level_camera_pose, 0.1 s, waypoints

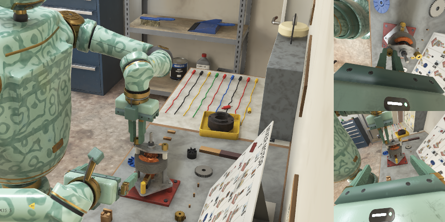R -121 612 854, 26 30 92, 96 0 -28, 110. L -69 652 1083, 0 100 -1, 92 0 -38, 15. Base. Camera 823, 1 46 89, 100 -2 0
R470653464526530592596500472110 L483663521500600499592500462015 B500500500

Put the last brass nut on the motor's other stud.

R470653464526530592596501472110 L483663521500600499593500462025 B500499500
